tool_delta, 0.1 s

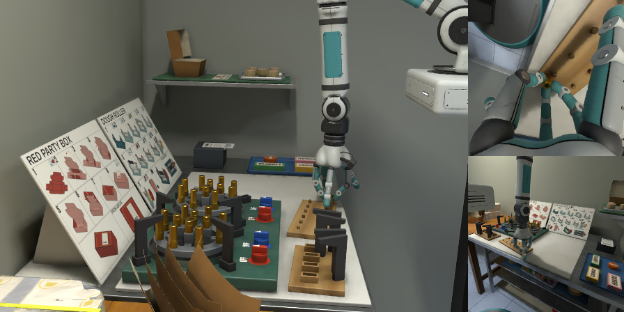R 287 478 1516, 1 100 0, -83 0 56, 13, tips 0 -14 146, 109 -35 133, 9 13 147, -8 11 147, -106 -34 135. Base. Camera 525, 0 24 97, 100 -2 0

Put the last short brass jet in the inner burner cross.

R499500488500500500487t500510495i494502505m495492495r505493495l503501503 B500500500
